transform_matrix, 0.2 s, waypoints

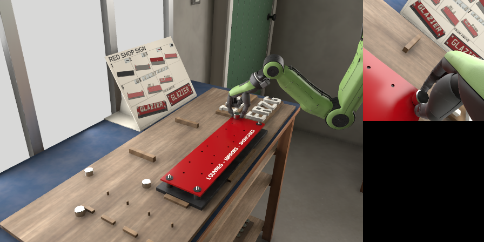R 475 -209 67, 0 0 -100, 98 -22 0, 9, tips 12 30 124, 16 63 125, 7 45 70, -10 41 62. Base. Camera 408 878 579, 22 -86 -45, -97 -25 1
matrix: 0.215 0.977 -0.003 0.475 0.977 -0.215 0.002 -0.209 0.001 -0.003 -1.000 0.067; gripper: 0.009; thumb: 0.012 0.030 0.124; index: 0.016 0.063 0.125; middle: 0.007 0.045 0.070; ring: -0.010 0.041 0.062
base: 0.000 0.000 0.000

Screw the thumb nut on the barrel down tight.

matrix: 0.217 0.976 -0.003 0.475 0.976 -0.217 0.000 -0.208 0.000 -0.003 -1.000 0.067; gripper: 0.013; thumb: 0.015 0.028 0.123; index: 0.015 0.068 0.125; middle: 0.007 0.045 0.069
